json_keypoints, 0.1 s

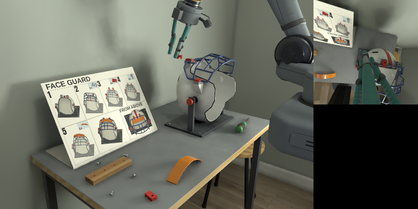R 649 -127 334, 37 -2 -93, 77 -56 31, 24. Camera -15 760 472, 62 -72 -31, -76 -65 0
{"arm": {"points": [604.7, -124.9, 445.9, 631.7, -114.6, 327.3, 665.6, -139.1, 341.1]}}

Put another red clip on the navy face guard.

{"arm": {"points": [608.3, -183.8, 466.7, 636.7, -178.0, 348.6, 663.8, -204.0, 360.4]}}
